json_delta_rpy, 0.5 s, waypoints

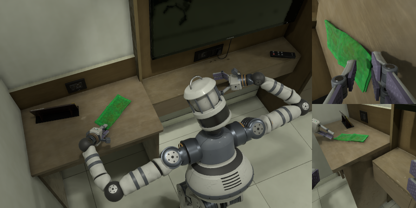R 344 -153 221, 46 82 -36, 84 -53 -13, 120. L 410 457 42, 62 -48 -62, -49 38 -79, 23. Camera -495 500 1462, 55 -21 -81, -37 -93 -1

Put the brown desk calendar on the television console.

{"right": {"position": {"x": 0.1, "y": 0.0, "z": -0.1}}, "left": {"position": {"x": -6.9, "y": 6.0, "z": 7.1}, "rotation": {"roll": -0.6, "pitch": 0.5, "yaw": 0.4}}}
